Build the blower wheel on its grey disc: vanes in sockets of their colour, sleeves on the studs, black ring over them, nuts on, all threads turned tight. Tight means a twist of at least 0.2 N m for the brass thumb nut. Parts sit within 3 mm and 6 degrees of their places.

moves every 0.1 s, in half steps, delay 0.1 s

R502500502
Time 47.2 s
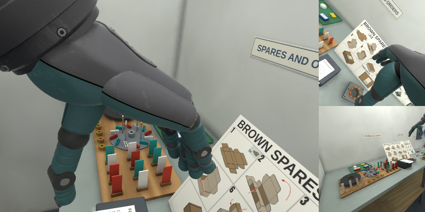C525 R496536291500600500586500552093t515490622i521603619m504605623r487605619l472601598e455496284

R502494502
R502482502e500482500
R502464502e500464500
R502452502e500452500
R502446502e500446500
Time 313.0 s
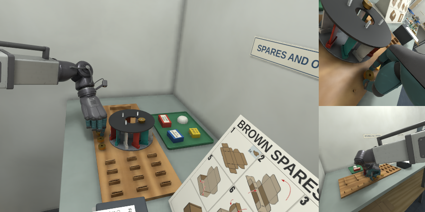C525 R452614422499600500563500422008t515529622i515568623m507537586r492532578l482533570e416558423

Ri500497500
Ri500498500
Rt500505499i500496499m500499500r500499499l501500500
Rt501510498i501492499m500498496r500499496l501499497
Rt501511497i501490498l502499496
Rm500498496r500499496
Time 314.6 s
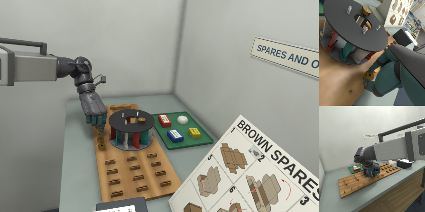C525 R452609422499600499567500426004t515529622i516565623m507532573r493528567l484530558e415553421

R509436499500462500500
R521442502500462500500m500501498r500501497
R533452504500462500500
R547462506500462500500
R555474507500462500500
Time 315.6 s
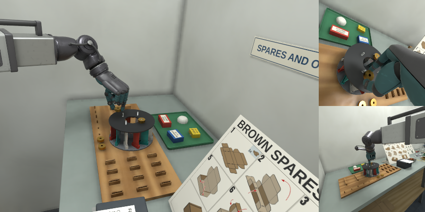C525 R470589425499600499599501483004t515529622i516565623m507533570r492529564l483531557e424537410

hold
hold
R501500498
hold
hold
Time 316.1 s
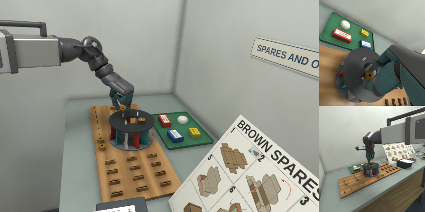C525 R473589426500600499599500489004t515529622i516565623m507533570r492529564l483531557e427537409

hold
R503504499502500501500
R503508499
R501510498
R500510500
R502510501
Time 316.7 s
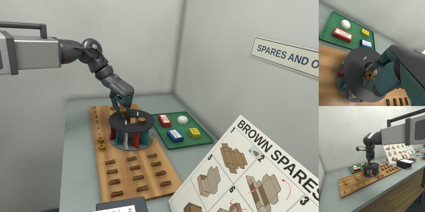C525 R473591426500600500599500489004t515529622i516565623m507533570r492529564l483531557e427538408

R503510499
R503510499
R501508498
R501508498
R503506499
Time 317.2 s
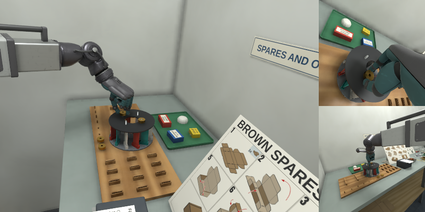C525 R473593426500600500599500489004t515529622i516565623m507533570r492529564l483531557e427541408

R503500499
hold
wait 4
R503500499500506500500
R503502499500540500500t501513496i501488497
R503502499499578502500t501514496i501487497
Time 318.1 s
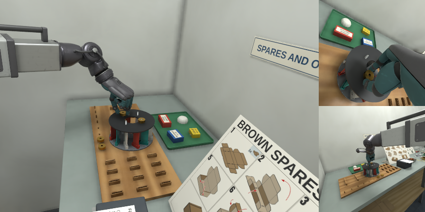C525 R473593426500600500599500488004t515529622i516565623m507533570r492529564l483531557e427541409

R502500501499600502500
R500500500499602502500
R501502498499602502500i502487497
R503502499497602501500
R503500499497604501500
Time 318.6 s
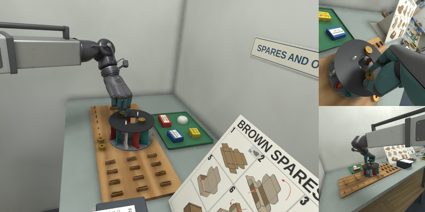C525 R473593426499600501566501425004t515530622i515565623m507533570r492529564l483531557e437541428

R503500499499590502500t501510497i501490498r500500499
R503502499499516502500t501503499i500497499l501500500
R501502498499436502500t501500500i500501500r499500500l499500500
R501500498499394502500t501499500r499500500l500500501
R501500498500386500500r500500499l500500501
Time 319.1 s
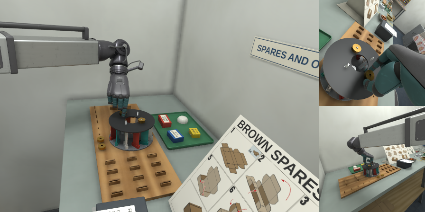C525 R473594426499600500520500402005t515529622i515566623m507533570r492529564l483531557e444541434

R503502499500384500500t499499500i500501500r501500500l501500500
R501500498502382501500t499497500i500503500
R503500499503382499500i500503500
R503500499503384499500m500500501l500500501
R503500499503384499500t500498500m500502505r499500503l500499505
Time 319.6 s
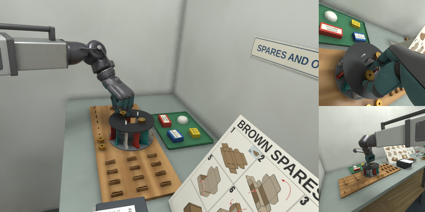C525 R473594426498600499597502476010t515526622i515569623m507533570r493529565l483531556e428541413

R503498499503386499500t500503500i499502500m499504517r498502513l499502514
R503498499505388498500t500506500i499498500
R503498499504388500500i500498500
R505498498503386499500t500505500i500497500r500501502
R504498500504386500500t500505500i500497500
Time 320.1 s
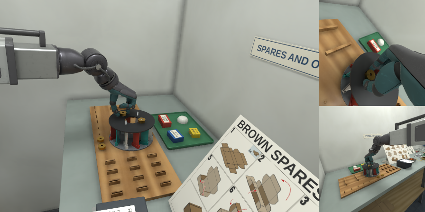C525 R473594426498600498572502570008t515529622i515569623m506536586r491531578l482532569e435541391

R504498500504386501500t500501499i500501500
R506496502504394501500t500506498i501496500m500499499r500500498l501500500
R506498502502466501500t500511496i501491498m501498496r500499496l501499497
R504500500502552501500t501515495i502488497r500499496l502499496
R501500498502602501500m500498496r500499496
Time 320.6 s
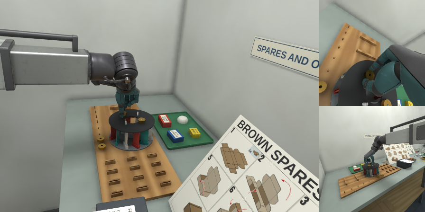C525 R473594426500600499496501600007t517529622i515567623m506536586r491531578l482532570e455541388

R503498499500614500500t501515495i501489498m500498496r500499496l502500496
R502498501501614498500i501488498m500498496r500499496l501499496
R504498501501612498500t502513496m500499496r500499496l501499496
R504498501501612498500m500499496r500499496l501499496
R504498500499612497500m500499496r500499496l501500496
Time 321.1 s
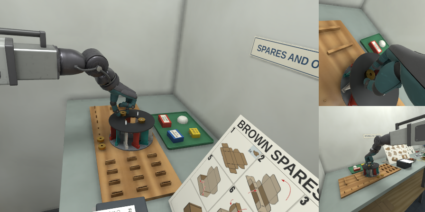C525 R473594426498600500576502565003t515532622i515567623m507533580r491530572l483531563e433541393

R504498500499616497500t503514495m500499496r500499496
R504498500496616499500m500499496r500499496l500500498
R504498500496616499500m500499496r500500496
R504498500498616499500
R503498499498616499500m500500497r500500497l500501500
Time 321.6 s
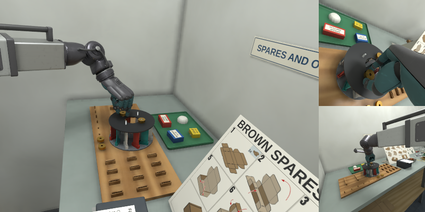C525 R473594426498600500592502460003t516531622i515566623m507532573r492528567l483530557e429541416

R503498499497616501500
R503498499497616501500
R503498499499610502500t501513496i501491498m500501499
R503498497499542502500t500505498i500496499r500500499
R503498497499454502500t500499500i500499500m500500501r500500501
